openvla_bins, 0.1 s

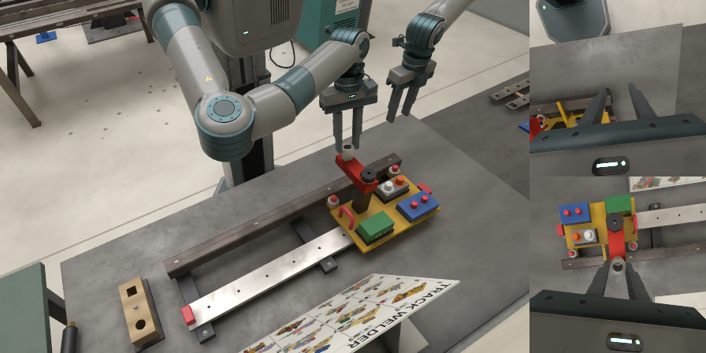R 218 -83 869, 14 77 62, -97 23 -7, 35. L 410 -191 1008, 5 65 75, 88 -39 28, 50. Base. Camera 835, -5 -65 -76

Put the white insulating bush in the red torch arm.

129 129 128 135 125 130 49 128 128 128 128 128 128 99 128 128 128
